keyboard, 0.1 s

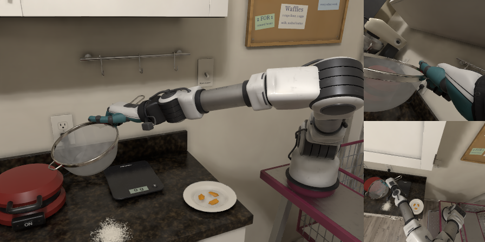R -215 338 825, -51 83 24, -76 -56 33, 0, tips 65 95 79, 23 44 60, 5 45 56, -12 42 48. Camera 562, 0 34 94, 100 -1 0

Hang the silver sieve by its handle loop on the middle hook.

> d1 r8 w11 i2 q3 l1
